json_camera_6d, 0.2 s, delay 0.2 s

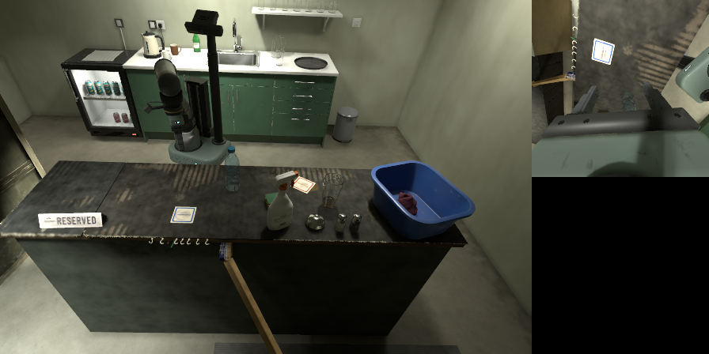R -337 -139 1130, -3 80 60, -37 -57 74, 82. Base. Camera 934, 4 -77 -64
{"arm": {"position": [-0.337, -0.139, 1.130], "rotation": [-0.930, 0.198, -0.310, -0.366, -0.567, 0.737], "gripper": 0.082}, "base": [0.000, 0.000, 0.000]}

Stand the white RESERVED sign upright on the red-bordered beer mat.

{"arm": {"position": [-0.337, -0.140, 1.130], "rotation": [-0.930, 0.197, -0.311, -0.366, -0.567, 0.737], "gripper": 0.082}, "base": [0.034, -0.091, -0.062]}
